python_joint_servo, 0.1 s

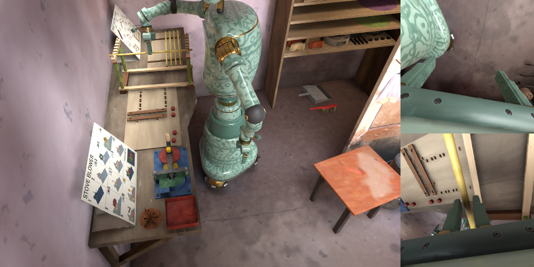R joints 82 48 -70 109 125 -107 -83, 455 -178 1065, 2 25 -97, -6 -96 -25, 21. L joints -24 62 -67 97 -14 -36 103, -22 361 636, 6 -4 -100, 8 100 -4, 110. Torso joints 376. Base. Camera 310 1436 2020, -6 -68 -73, -99 13 -4
right.servo_j([1.423, 0.843, -1.228, 1.897, 2.186, -1.874, -1.452])
right.gripper.move(0.021)
left.servo_j([-0.413, 1.077, -1.175, 1.697, -0.237, -0.626, 1.804])
left.gripper.move(0.110)
torso.move(0.376)
base.move(0.000, 0.000, 0.000)

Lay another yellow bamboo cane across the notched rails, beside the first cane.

pass
